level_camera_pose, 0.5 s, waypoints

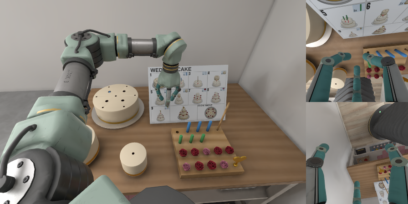R 503 248 -52, 0 100 0, -74 0 67, 142, tips 0 -82 147, 71 41 147, -71 41 147. L 62 413 506, -2 100 1, 89 2 45, 34, tips 0 25 146, 22 -13 146, -21 -12 146. Base. Head 42 40. Camera 606, 0 64 77, 100 0 0
R626562237500600500426500567142t500500500i500500500m500500500 L515603376498600501589502545034t500500500i500500500m500500500 B500500500 E500500

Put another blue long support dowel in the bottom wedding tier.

L541619364500600500567500574033t500499500m501501500 E499500
